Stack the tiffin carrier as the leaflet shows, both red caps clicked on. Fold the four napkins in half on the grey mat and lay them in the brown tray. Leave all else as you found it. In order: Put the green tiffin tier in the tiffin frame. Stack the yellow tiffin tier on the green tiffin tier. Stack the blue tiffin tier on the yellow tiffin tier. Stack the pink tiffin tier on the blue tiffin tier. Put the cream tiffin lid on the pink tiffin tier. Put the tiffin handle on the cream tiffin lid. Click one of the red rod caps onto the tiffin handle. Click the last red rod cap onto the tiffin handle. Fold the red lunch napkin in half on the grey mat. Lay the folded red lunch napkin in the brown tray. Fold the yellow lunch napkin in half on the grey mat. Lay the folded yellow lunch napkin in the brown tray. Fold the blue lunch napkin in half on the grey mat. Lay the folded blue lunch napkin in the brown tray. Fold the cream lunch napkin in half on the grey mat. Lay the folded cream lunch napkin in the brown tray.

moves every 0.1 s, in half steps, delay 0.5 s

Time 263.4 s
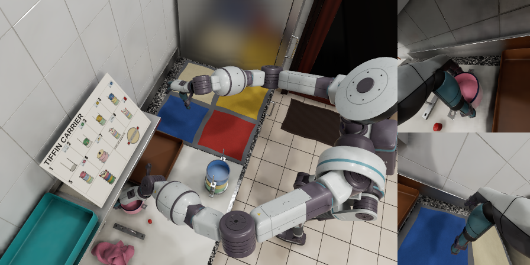C559 R475840507490599509424486563119t521486652i530630654m506630655e599828534 L421868377493599511595504531107t522506653i530377655m506380655e534767314

Li499517502
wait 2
L500490500
L502478501
L503460499
L508454494
L526456486t502474501
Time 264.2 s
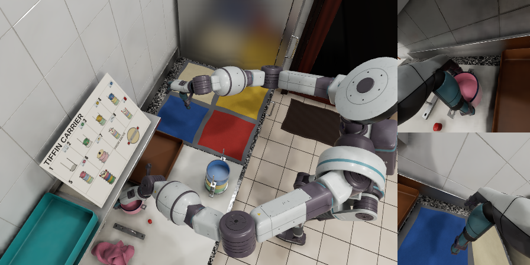C559 R475839507490599509424486563119t521486652i530630654m506630655e599828534 L421868377493599511595504531102t521502654i530379655m506379655e534767314

L550468480
L563476474e534492440
L565480472501500498500e537500437
L565480472
L564476474
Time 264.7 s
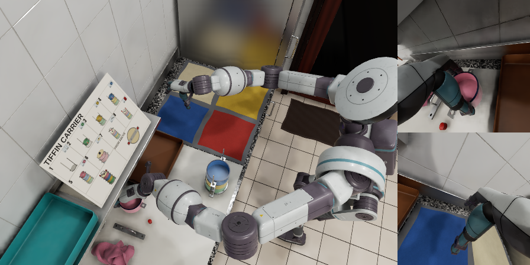C559 R474840507490599509424486563119t521486652i530630654m506630655e599828534 L422861376492599511595504531102t521502654i530379655m506379655e535764312

L562470480
L559462483
L551454488499510497500
L546448491499520497500
L540442495501526498500
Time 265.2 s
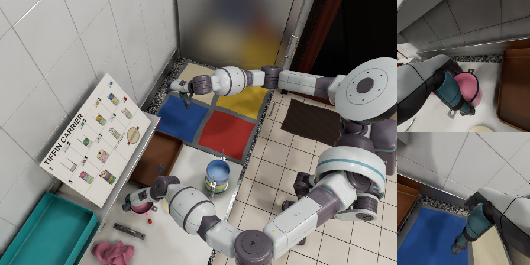C559 R474839507490599509424486563119t521486652i530630654m506630655e599828534 L438855370492599511595504531102t522502654i530379655m506379655e544762297

L536438500501528498500
L533436503500526500500
L533434503500524500500
L533434501501522498500
L533434501501522498500e531506473
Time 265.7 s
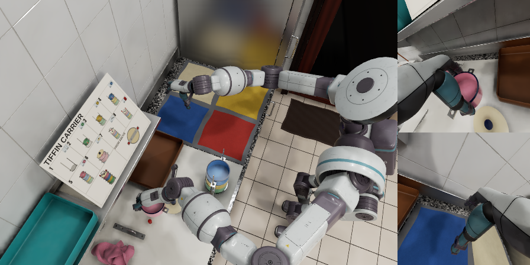C559 R475840507490599509424486563119t521486652i530630654m506630655e599828534 L451844367494599511597504523102t522502654i530379655m506379655e555760285

L533436501501522498500e528510476
L533436503501522498500
L533436503501522498500
L535434504500524500500t503474501i498517502
L538438507500524500500
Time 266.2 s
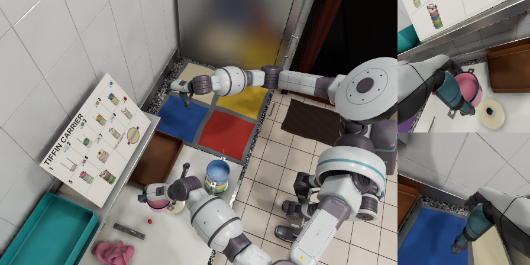C559 R475840507490599509424486563119t521486652i530630654m506630655e599828534 L460828367496599512600504501102t522502654i530379655m506379655e565760275

L543442511500524500500
L546450514501526498500
L550454520501530498500
L554464528501532498500
L559472532500532500500
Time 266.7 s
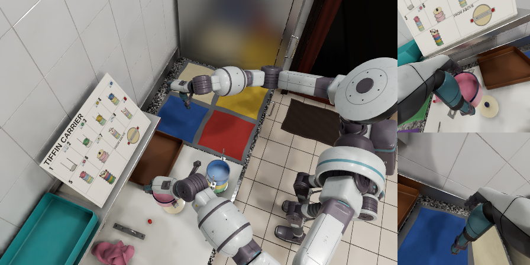C559 R474840507490599509424486563119t521486652i530630654m506630655e599829534 L469812368499599513598504481102t522502654i529379655m505379655e572762270

L559484536501532498500t500474501i500517502
L561490539501532498500
L558496540501532498500
L558500540501532498500
L557500542501530498500
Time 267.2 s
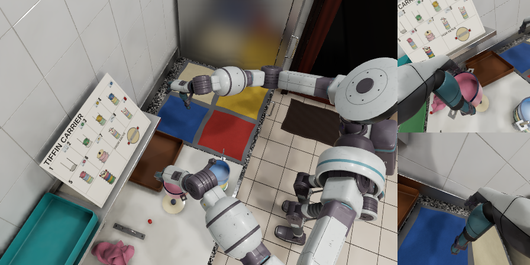C559 R475839507490599509424486563119t521486652i530630654m506630655e599829534 L481801373502599513591504458102t523502654i529379655m505379655e576762267

L559500542501530498500e492500506
L559498542501530498500
L560502541501530498500
L560500541500530500500
L560500541501530498500
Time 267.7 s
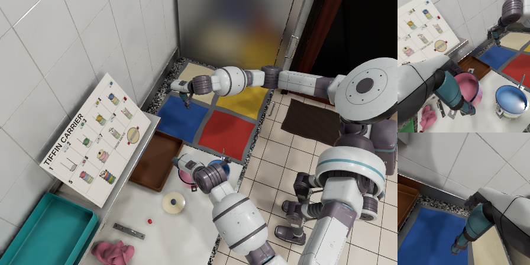C559 R475840507490599509424486563119t521486652i530630654m506630655e599829534 L496799383505599511575503434102t523502654i530379655m505379655e577763266

L557498542501530498500
L555502541501530498500
L547512534501524498500
L534526523501518498500t499474501m501507501
L517540511
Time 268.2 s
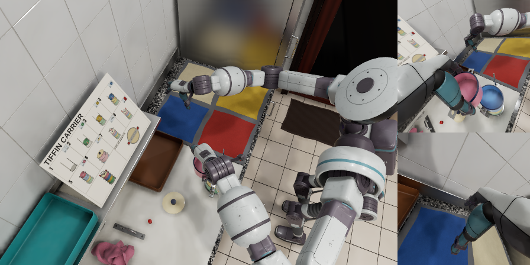C559 R475840507490599509424486563119t521486652i530630654m506630655e599828534 L512799394508599509555503417102t523502654i530379655m505379655e575761267

L505546504
L500542500
L500530500
L502516501
hold
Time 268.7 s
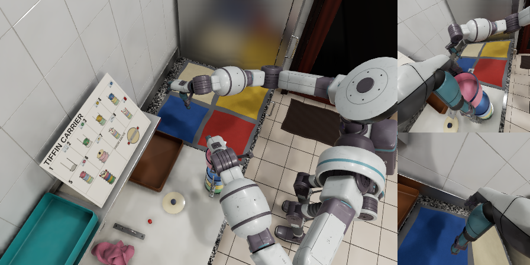C559 R475840507490599509424486563119t521486652i530630654m506630655e599828534 L523802402510599507537503407102t522501654i530379655m506379655e572758270

Lt502475501
hold
hold
L501500498501500503500
L501504496
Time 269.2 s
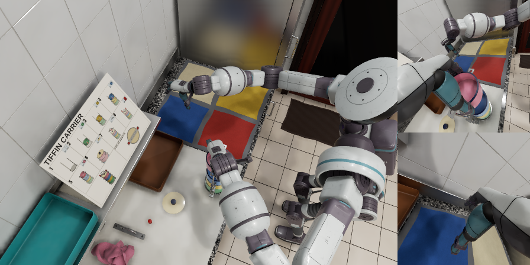C559 R474840507490599509424486563119t521486652i530630654m506630655e599828534 L524810402511599507537503407102t521501654i530379655m506378655e572760270

L503508497501498503500
L501510498
L500510500
L500510500
L500510500
L500508500
L500508500
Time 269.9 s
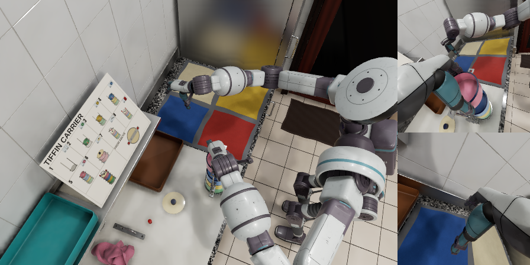C559 R475839507490599509424486563119t521486652i530630654m506630655e599828534 L524811402509599508537504407102t521502654i530379655m506379655e573761269

L500508500
L500508500
L500508500t503474501i498518502m500507500
L502510501
L503510499
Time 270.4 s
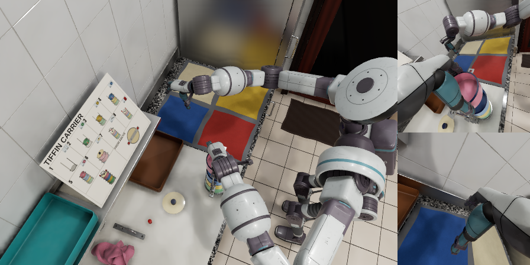C559 R475840507490599509424486563119t521486652i530630654m506630655e599828534 L524814402509599508538504407102t522502654i530379655m506379655e573762269

L501510498
L500508500
L500508500
hold
Lt500474501
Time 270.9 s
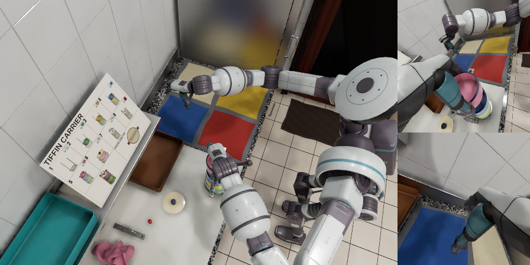C559 R475840507490599509424486563119t521486652i530630654m506630655e599828534 L524816402509599508538504407102t523502654i529379655m506379655e573762269

hold
hold
L500500500e497510501
L500504500e501508498
L500510500e501504498
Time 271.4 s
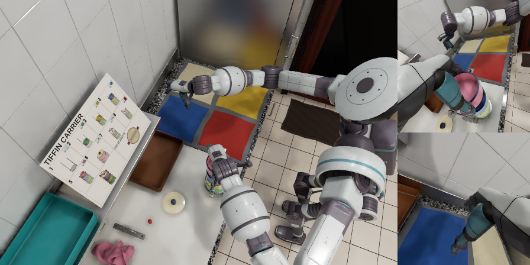C559 R475840507490599509424486563119t521486652i530630654m506630655e599828534 L524819402509599508538504407102t523502654i529379655m505379655e573763269

L500512500
L499510502
L500512500
L500512500
L500512500t499475501i500518502
L500512500
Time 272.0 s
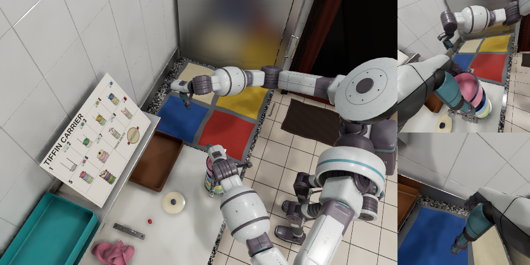C559 R475840507490599509424487563119t521486652i530630654m506630655e599829534 L524820402509599508538504407102t523502654i529379655m505379655e573764269

L500512500
L500512500
L500510500
L500510500
L500510500
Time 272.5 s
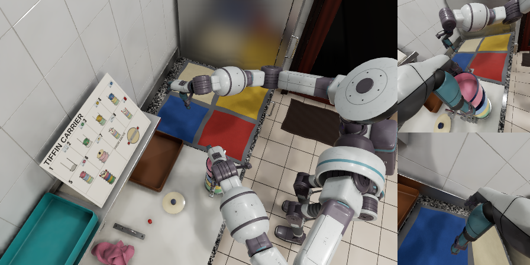C559 R475840507490599509424486563119t521486652i530630654m506630655e598829534 L524823402509599508538504407102t522502654i529379655m505379655e572765269

L500512500
L500512500
L500512500
L500498500t502474501
hold
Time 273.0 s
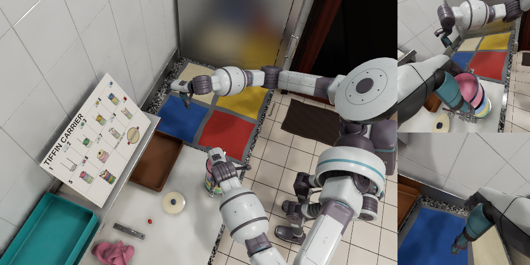C559 R475840507490599509424486563119t521486652i530630654m506630655e598829534 L524826402509599508538504407102t521502654i530380655m506379655e572765269

hold
hold
hold
hold
L500500500t501482501i499512502m501505500
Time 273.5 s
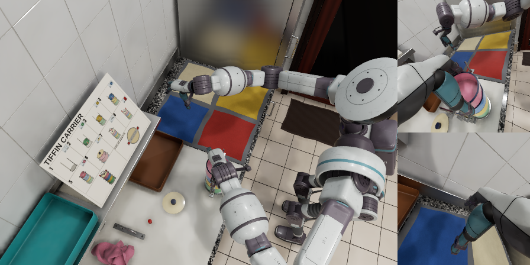C559 R475839507489599509424486563119t521486652i530630654m506630655e598829534 L524828402509599508537504407102t521502654i530380655m506379655e572765269

Lt500495501i500504501m500501500
Lt500501500i500499500m500499500
L500500500
Li500499500m500499500
Lt500500501i500499500m500499500
Lt500502500i500498500m500496500
L500498500t500508499i499497500m500493500
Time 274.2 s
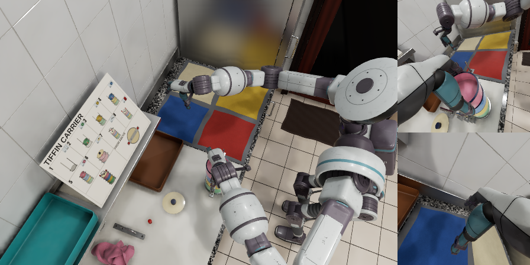C559 R475839507490599509424486563119t521486652i530630654m506630655e598829534 L524828402509599508538504407104t521503654i530379655m506378655e572765269

L500492500t500510497i499494499
L500482500t500507498
L500468500i500497499
L500456500
L501446498
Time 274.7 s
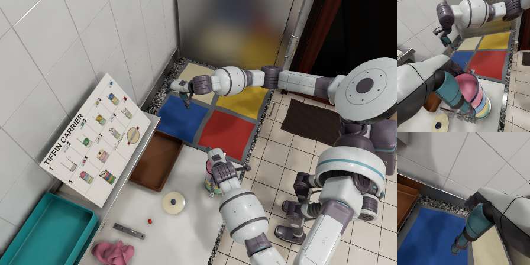C559 R475839507490599509424486563119t521486652i530630654m506630655e598829534 L524828402509599508538504407110t521506654i530376655m506375655e572765269

L501442498
L500444500
L500450500
L500462500
L500472500
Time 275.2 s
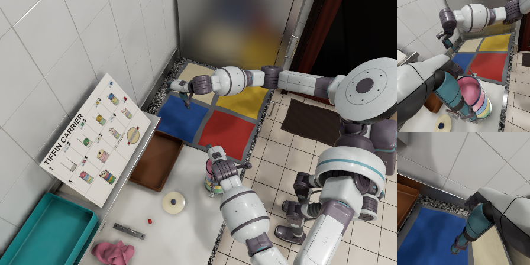C559 R475839507490599509424486563119t521486652i530630654m506630655e598829534 L524820402509599508538504407119t521514652i530372654m506370655e572764269

L500484500
hold
hold
hold
hold
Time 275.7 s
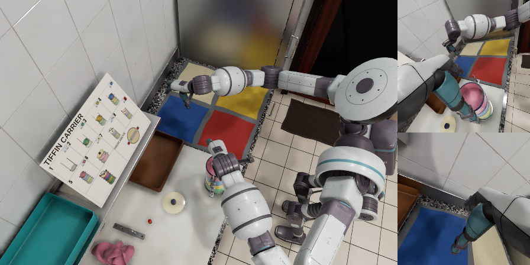C559 R475840507490599509424486563119t521486652i530630654m506630655e598829534 L524808402509599508538504407119t521514652i530373654m506370655e573761269

hold
L491500497500498500500t500493502i500501500
L478500490499496502500t500489502i500504501m500504500
L464500483499492502500t500487501i500506500m500507499
L453500477497490501500t500488500i500506499m500510500
L440500472497486503500t500489500m500511500
L432500469497484503500t500489500i500506499m500511500
L429502468497484503500t500489500i500508500m500511500e494502504
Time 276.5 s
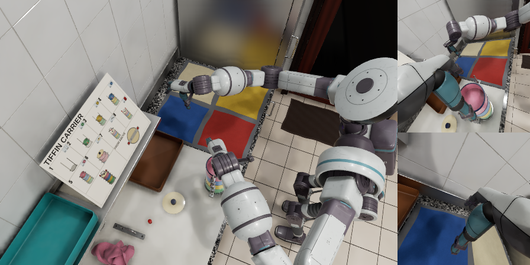C559 R475839507490599509424486563119t521486652i530630654m506630655e598829534 L523807401509599508538504408118t521511652i530375655m506370655e573760269

L429502468494484504500t500489500i500510500m500511500e492502506
L429500468494484504500t500489500i500511500m500511500
L430500469494484504500t500490500i500511500m500512500
L430500469496484505500t500492500i500511500m500512500
L430504469496484505500t500499500i500511500m500511500
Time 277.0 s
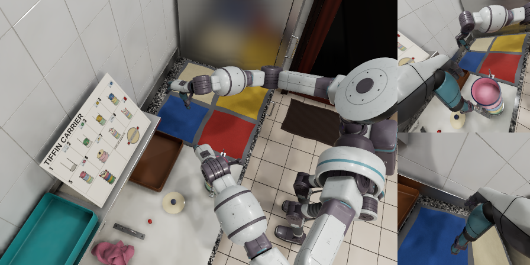C559 R475839507490599509424486563119t521486652i530630654m506630655e598829534 L509807395507600507548503412086t522492653i529386655m506386654e573760269

L429510468496482505500t500499500i501505500m500505500
L432520469494480504500t500499500i501505500m500503500
L438534471494482504500t500497500
L447546477496486505500t500498500i500504500m500502500
L458562481t500491499i499508499m500504499
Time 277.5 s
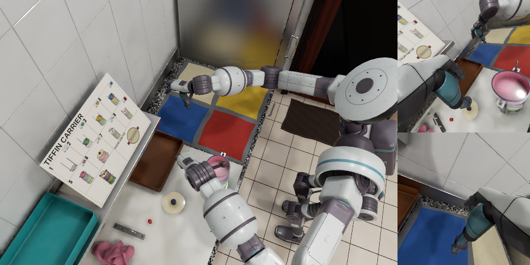C559 R475839507490599509424486563119t521486652i530630654m506630655e598829534 L491807386503600504560501420054t521478653i529402655m506404655e571759271

L469570487t500499500i500501500m500501500
L480576491i500498500m500499500
L491578497e490520505
L496578499m500499500e493520502
L500578500e489516507
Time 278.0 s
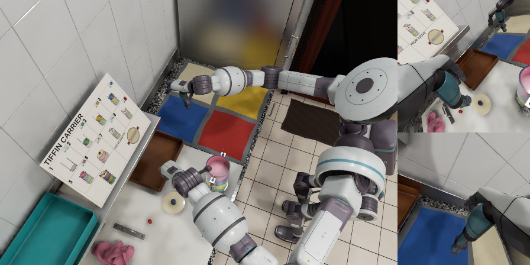C559 R475840507490599509424486563119t521486652i530630654m506630655e598829534 L475815379500600501570500429046t522476653i530410655m506409655e568758273

L500578500e489516507
L500580500500498500500
L500580500
L499576502
L500572500
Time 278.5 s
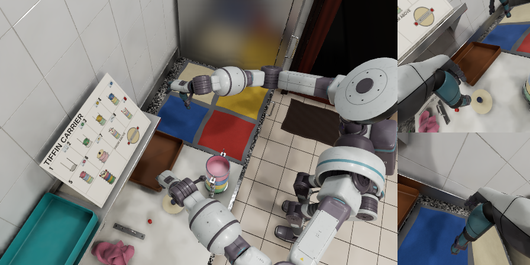C559 R475839507490599509424486563119t521486652i530630654m506630655e598829534 L471834377500600500570500429045t521475653i530409655m506409654e565761275

L500562500
L500546500
L500532500
L500516500
hold
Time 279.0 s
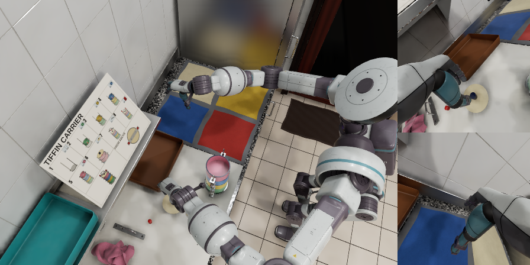C559 R475839507490599509424486563119t521486652i530630654m506630655e598829534 L471854377500600500571500430045t521475653i530409655m506409654e562764277

hold
hold
L500504500
L498508499
L498514499
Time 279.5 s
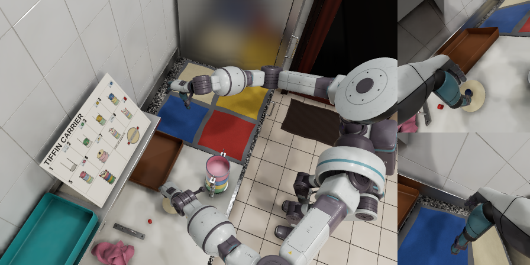C559 R475839507490599509424486563119t521486652i530630654m506630655e598829534 L471863377500600500571500430045t521475653i530409655m506409654e560766279

L498516499
L501522498
L501524498
L501524498e493510502
L500520500e495510502
L500516500
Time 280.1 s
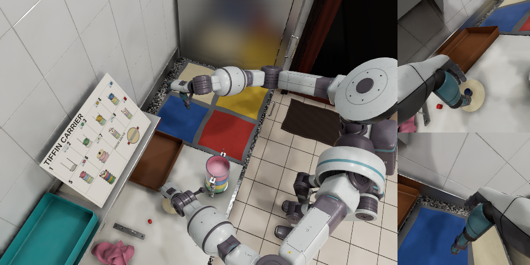C559 R475839507490599509424486563119t521486652i530630654m506630655e598829534 L471865377500600500571500430045t521475653i530409655m506409654e559766279

L500510500
L500506500
hold
hold
hold
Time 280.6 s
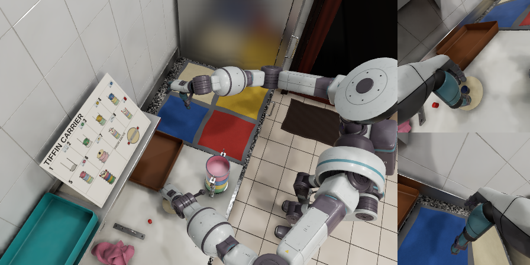C559 R475840507490599509424486563119t521486652i530630654m506630655e598829534 L471871377500600500571500430045t521475653i530409655m506409654e558767280

L500502500
L500504500501500498500
L500506500
L498506499
L498508499
L500500500
hold
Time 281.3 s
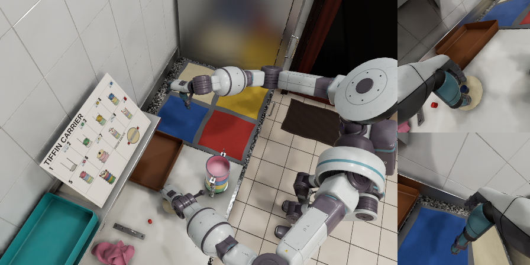C559 R475839507490599509424486563119t521486652i530630654m506630655e598829534 L471872377500600500571500430045t521475653i530409655m506409654e557768281

hold
hold
hold
hold
Lt500498500i500502500m500501500
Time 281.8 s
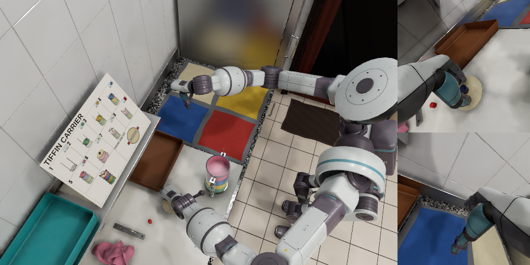C559 R475839507489599509424486563119t521486652i530630654m506630655e598829534 L471872377501600500571500430046t521475653i530409655m506409654e557768281

Lt500494500i500505500m500505500
Lt500491500i500508500m500508500
Lt500489500i500510500m500510500
Lt500489500i500511500m500511500
L500500500t500489500i500511500m500511500
Lt500496499i500504499m500501500
Lt501491497i500505498m500500499
Lt501485494i499508496m500502497
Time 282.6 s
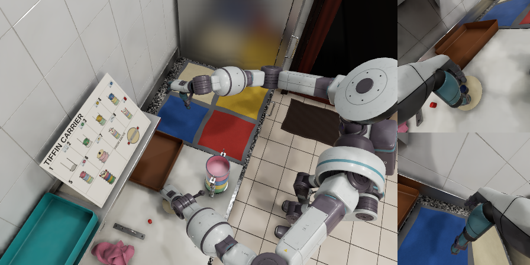C559 R475839507490599509424486563119t521486652i530630654m506630655e598829534 L471872377501600500571500430037t522471653i530414655m506413654e557768281

hold
Lt501488496i499510497m500505498
Lt501488497
Lm501505499
hold
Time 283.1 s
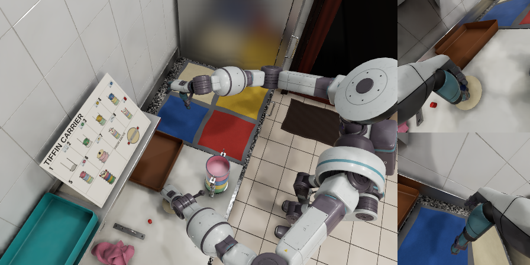C559 R475839507490599509424486563119t521486652i530630654m506630655e598829534 L471872377501600500571500430019t522462653i530423655m506422654e557768281

hold
Lt502486496
hold
Lt502485496i500510497
L500494500
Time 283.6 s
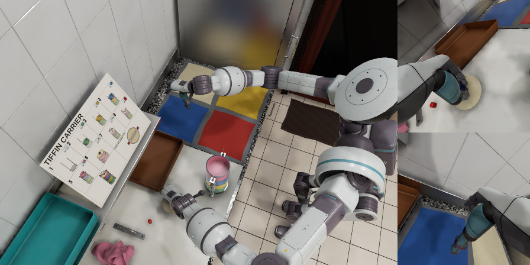C559 R475839507490599509424486563119t521486652i530630654m506630655e598829534 L471872377501600500571500430016t521460652i529424654m505423653e557768281

L500486500i500511497
L500472500
L500458500
L500444500
L502436501
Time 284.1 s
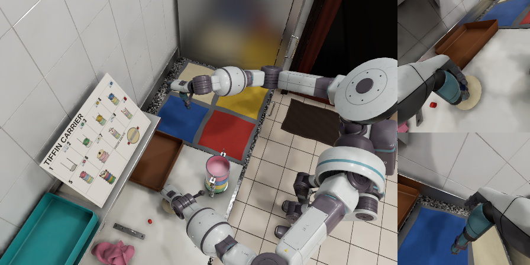C559 R475839507490599509424486563119t521486652i530630654m506630655e598829534 L471872377501600500571500430016t521460653i530424654m506423654e557768281

L500430500
L500428500
L499428502
L501428503
L500428500e512492491
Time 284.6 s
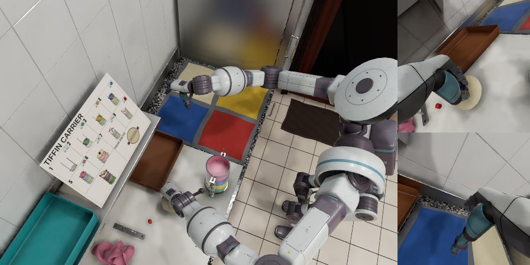C559 R475839507490599509424486563119t521486652i530630654m506630655e598829534 L471865377500600500571500430016t522460653i530425654m506423654e559766279

L501430498e512492491
L501430498e508492494
L500428500e508486496
L499430502e505490498
L501430503
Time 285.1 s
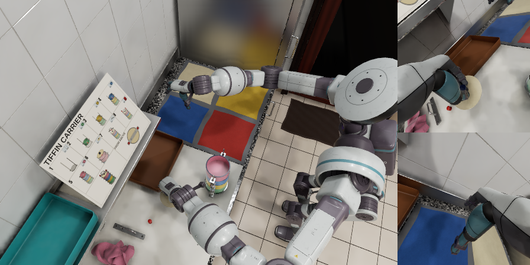C559 R475840507490599509424486563119t521486652i530630654m506630655e598829534 L471847377500600501571500430016t522460653i530425654m506423654e563763276

L503428503
L509428503
L516432508
L528436512498498499500
L536444517498494499500
